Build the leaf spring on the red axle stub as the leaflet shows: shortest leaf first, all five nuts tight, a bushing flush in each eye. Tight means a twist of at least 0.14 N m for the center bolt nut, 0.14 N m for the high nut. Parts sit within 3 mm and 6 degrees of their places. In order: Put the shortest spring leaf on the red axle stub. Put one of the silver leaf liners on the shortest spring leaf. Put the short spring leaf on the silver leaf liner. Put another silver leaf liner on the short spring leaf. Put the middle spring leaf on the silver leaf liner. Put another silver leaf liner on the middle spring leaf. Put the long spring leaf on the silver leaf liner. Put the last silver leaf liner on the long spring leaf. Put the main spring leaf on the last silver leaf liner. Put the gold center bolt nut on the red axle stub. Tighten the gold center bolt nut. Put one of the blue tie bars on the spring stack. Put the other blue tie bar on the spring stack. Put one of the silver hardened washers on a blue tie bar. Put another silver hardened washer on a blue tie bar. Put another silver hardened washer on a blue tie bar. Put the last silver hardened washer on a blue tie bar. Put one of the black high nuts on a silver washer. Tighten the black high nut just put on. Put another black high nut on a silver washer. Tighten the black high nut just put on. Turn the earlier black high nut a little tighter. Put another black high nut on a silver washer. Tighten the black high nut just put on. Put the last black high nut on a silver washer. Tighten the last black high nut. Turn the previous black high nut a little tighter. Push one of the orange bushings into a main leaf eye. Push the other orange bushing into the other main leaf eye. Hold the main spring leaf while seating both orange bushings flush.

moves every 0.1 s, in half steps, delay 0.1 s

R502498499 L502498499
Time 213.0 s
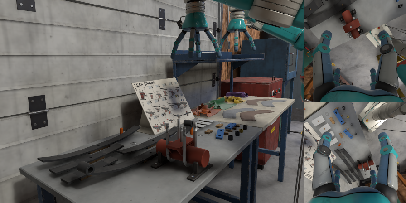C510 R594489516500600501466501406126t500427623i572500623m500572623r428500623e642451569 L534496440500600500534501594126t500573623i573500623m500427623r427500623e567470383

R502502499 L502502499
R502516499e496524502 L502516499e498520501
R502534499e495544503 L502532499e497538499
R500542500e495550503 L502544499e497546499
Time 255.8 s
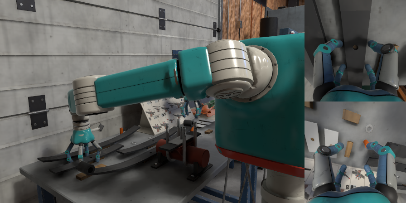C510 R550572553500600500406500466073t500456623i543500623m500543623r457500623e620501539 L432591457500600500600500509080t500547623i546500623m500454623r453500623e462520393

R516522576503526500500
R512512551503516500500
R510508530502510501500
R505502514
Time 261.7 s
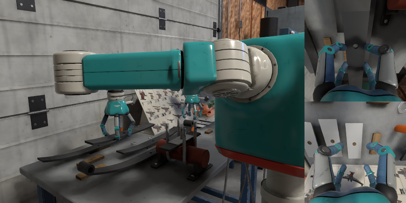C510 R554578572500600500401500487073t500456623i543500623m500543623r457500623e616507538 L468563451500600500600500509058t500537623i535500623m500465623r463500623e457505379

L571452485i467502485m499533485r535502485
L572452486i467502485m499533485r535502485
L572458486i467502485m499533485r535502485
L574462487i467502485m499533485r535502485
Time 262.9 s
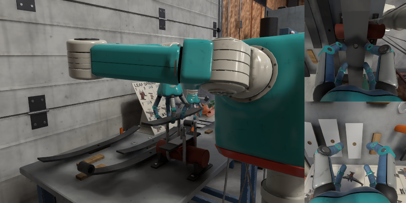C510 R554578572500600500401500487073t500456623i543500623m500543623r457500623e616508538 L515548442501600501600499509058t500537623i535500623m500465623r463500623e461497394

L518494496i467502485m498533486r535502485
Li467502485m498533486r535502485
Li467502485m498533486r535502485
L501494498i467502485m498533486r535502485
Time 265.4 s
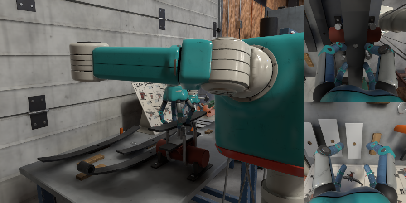C510 R554578573500600500401500487073t500456623i543500623m500543623r457500623e616507538 L518553442503600502600497509058t500537623i535500623m500465623r463500623e461499395

L501502498i467503485m497532486r535503484
Li467503485m497532486r535503485
Li467503485m497532486r535503485
Li467503485m497532486r535503485
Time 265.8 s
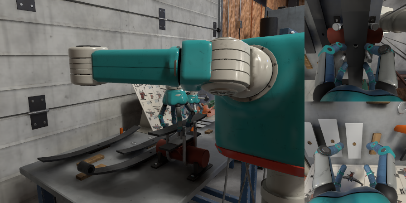C510 R554578572500600500401500487073t500456623i543500623m500543623r457500623e616507538 L518555442504600503600496509058t500537623i535500623m500465623r463500622e461501394

Li467503485m497532486r535503485
Li467503485m497532486r535503485
L501496498i467503485m497532486r535503485
L501498498i467503485m497532487r535503485
L504500498i467503485m497532487r535503485
L504500498i467503485m497532487r535503485
L501500498i467503485m497532487r535503485
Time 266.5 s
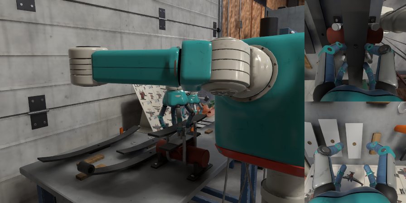C510 R554578572500600500401500487073t500456623i543500623m500543623r457500623e616507538 L518556442504600503600496509058t500537623i535500623m500465623r463500622e461502394

L501500498i467503485m497532487r535503485
L501500498i467503485m497532487r535503485
L501498498i467504485m497532487r535503485
L501496498i467504485m497532487r535503485
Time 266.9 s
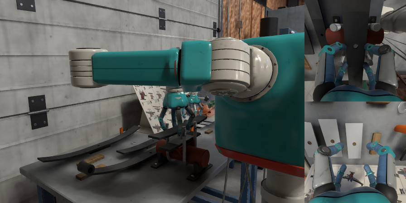C510 R554578572500600500401500487073t500456623i543500623m500543623r457500623e616507538 L518557442504600503600496509058t500537623i535500623m500465623r463500622e461503394

Li467504485m497532487r535504485
Li467504485m497532487r535504485
Li467504485m497532487r535504485
L501500498i467504485m497532487r535504485
L501516498i467504485m497532487r535504485
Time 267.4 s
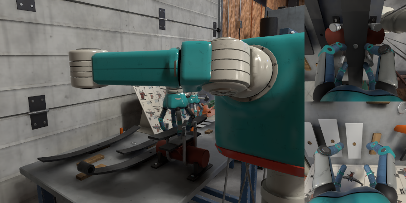C510 R554578572500600500401500487073t500456623i543500623m500543623r457500623e616507538 L518558442504600503600496509058t500537623i535500623m500465623r463500622e461503394

L501526498i467504485m497532487r535504485
L503526500i467504485m497532487r535504485
L503520500i467504485m497532487r535504485
L502510497i467504485m497532487r535504485
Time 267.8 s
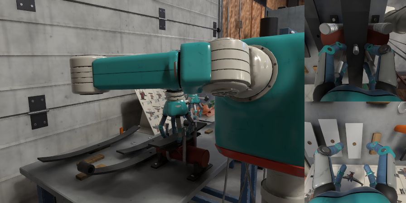C510 R554578572500600500401500487073t500456623i543500623m500543623r457500623e616507538 L518565442504600503600496509058t500537623i535500623m500465623r463500622e461507394

L502502497i467504485m497532487r535504485
Li467504485m497532487r535504485
Li467504485m497532487r535504485
Li467504485m497532487r535504484
Li467504485m497532487r535504484
Rt500497500i504500500m500504500r496500500 L501498498500500500500t500487497i482502495m498517496r519502495
Lt500501500i499500500m500501500r500500501
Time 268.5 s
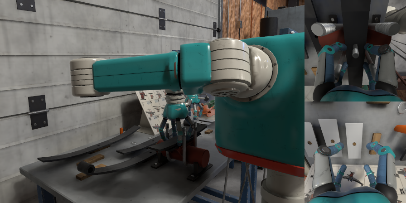C510 R554578572500600500401500487073t500456623i543500623m500543623r457500623e616507538 L518566441504600503600496509058t500537623i535500623m500465623r463500622e461509394

Lt500501500i501500500m500499500r499500500
Lt500502500i503500500m500498500r498500500
Lt500502500i503500500m500497500r498500500
Lt500506500i507500500m500492500r495500500
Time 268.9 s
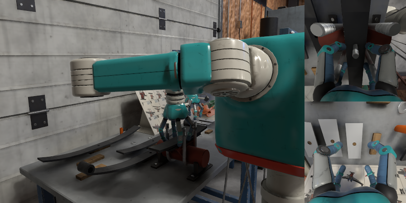C510 R554578572500600500401500487079t500454623i546500623m500546623r454500623e616507538 L518566441504600503600496509065t500540623i538500623m500462623r460500623e461509394

Lt500506500i508500500m500492500r494500500
Lt500504500i506500500r496500500
Lt500501500i502500500m500498500
Lt500499500
R502506501500502500500 L501486498r501500500
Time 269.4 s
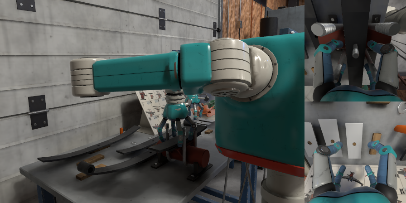C510 R554578572500600500401500487080t500454623i546500623m500546623r453500623e616507538 L518566442504600503600496509078t500546623i545500623m500455623r455500623e461509394

R498522506500506500500 L501464498
R498536506500506500500 L500438497
R499544504500504500500 L492414494
R500538503 L467414481
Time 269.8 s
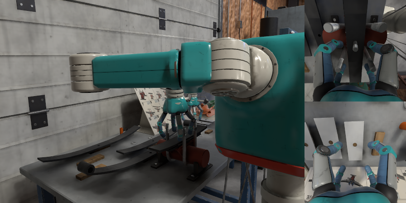C510 R554583574500600500400500490080t500454623i546500623m500546623r453500623e614511537 L518559441504600503600496509077t500545623i545500623m500455623r455500623e461504394

R500526497 L434440462499500502500
R500512497 L409462448
L401474445499500502500e490476381
L401478445498500503500e501472387
